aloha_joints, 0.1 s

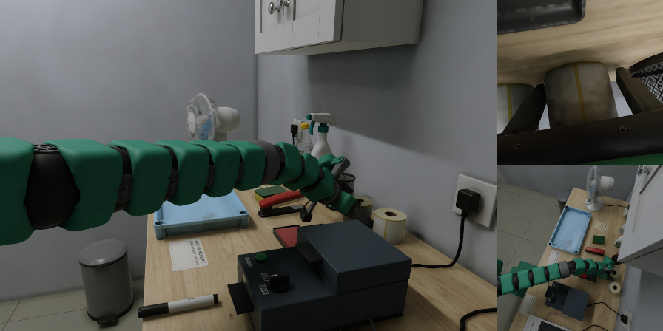R joints -9 33 -12 0 -36 13 42, 900 362 18, 76 12 -64, -15 99 0, 85. Torso joints 410. Camera 402 -339 400, 26 93 -28, 96 -27 -1
[-0.154, 0.577, -0.217, 0.001, -0.621, 0.224, 0.740, 0.77, 0.410]

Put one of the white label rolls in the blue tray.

[-0.182, 0.573, -0.200, 0.003, -0.617, 0.222, 0.737, 0.41, 0.403]
